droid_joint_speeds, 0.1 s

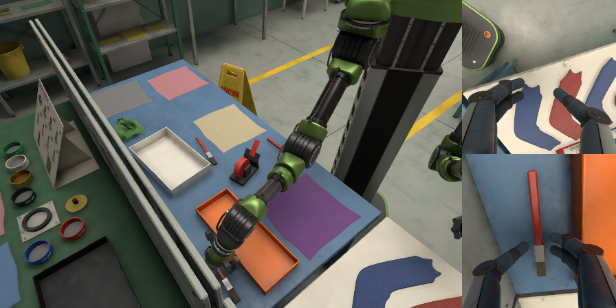R joints 23 46 51 -14 -59 -158, 727 -519 38, 1 0 -100, -75 67 0, 31, tips 0 -24 145, 12 24 147, -12 24 147. L joints -16 5 131 -33 -95 -150, 502 180 131, 15 8 -99, 85 49 17, 45, tips 0 32 145, 12 -31 147, -12 -31 147. Torso joints 548. Base. Camera 1064 -371 944, -67 -20 -72, -26 97 -3

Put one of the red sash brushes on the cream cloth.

[0.00, -0.01, -0.09, -0.01, 0.10, 0.03, 0.74, 0.000, 0.000, 0.000, 0.000, 0.000, 0.000, 0.000, 0.000, 0.000, 0.00, 0.00, 0.00, 0.00, 0.00, 0.00, 0.64, 0.000, 0.000, 0.000, 0.000, 0.000, 0.000, 0.000, 0.000, 0.000, 0.000, 0.000, 0.000, 0.00]
